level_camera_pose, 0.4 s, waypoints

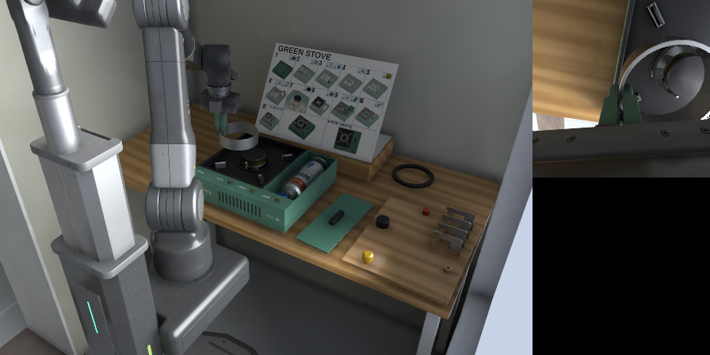R -141 672 1287, -2 100 0, 95 2 -30, 4. Base. Camera 829, -1 55 84, 100 1 0
R465668572498600500595502470004 B500500500

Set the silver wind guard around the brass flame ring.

R476679566499600500595501469000
